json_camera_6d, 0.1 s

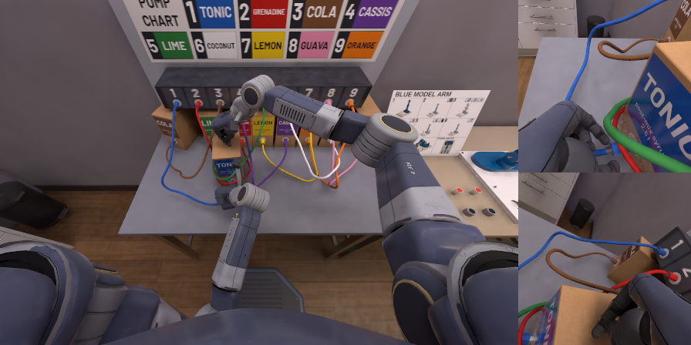R -115 -103 624, -1 57 82, -94 -28 19, 0, tips 9 56 116, 20 33 118, 6 46 62, -10 43 56, -22 42 51. L -105 62 680, 12 -8 99, 96 -23 -13, 12, tips 15 -28 124, 15 -66 125, 6 -43 74, -10 -40 66, -22 -39 60. Base. Head 0 55. Camera 1450, 0 -57 -82
{"right": {"position": [-0.115, -0.103, 0.624], "rotation": [-0.340, 0.771, -0.538, -0.940, -0.283, 0.189], "gripper": 0.000, "thumb": [0.009, 0.056, 0.116], "index": [0.020, 0.033, 0.118], "middle": [0.006, 0.046, 0.062], "ring": [-0.010, 0.043, 0.056], "little": [-0.022, 0.042, 0.051]}, "left": {"position": [-0.105, 0.062, 0.680], "rotation": [-0.236, -0.970, -0.052, 0.965, -0.228, -0.134], "gripper": 0.012, "thumb": [0.015, -0.028, 0.124], "index": [0.015, -0.066, 0.125], "middle": [0.006, -0.043, 0.074], "ring": [-0.010, -0.040, 0.066], "little": [-0.022, -0.039, 0.060]}, "base": [0.000, 0.000, 0.000], "head": [0.000, 0.960]}

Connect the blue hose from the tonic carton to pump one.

{"right": {"position": [-0.115, -0.098, 0.631], "rotation": [-0.339, 0.770, -0.541, -0.941, -0.276, 0.196], "gripper": 0.000, "thumb": [0.018, 0.071, 0.109], "index": [0.023, 0.022, 0.110], "middle": [0.006, 0.045, 0.062], "ring": [-0.010, 0.043, 0.055], "little": [-0.022, 0.042, 0.050]}, "left": {"position": [-0.106, 0.063, 0.680], "rotation": [-0.237, -0.970, -0.051, 0.964, -0.228, -0.134], "gripper": 0.006, "thumb": [0.015, -0.032, 0.124], "index": [0.016, -0.061, 0.125], "middle": [0.006, -0.043, 0.074], "ring": [-0.010, -0.040, 0.066], "little": [-0.021, -0.039, 0.060]}, "base": [0.000, 0.000, 0.000], "head": [0.001, 0.958]}
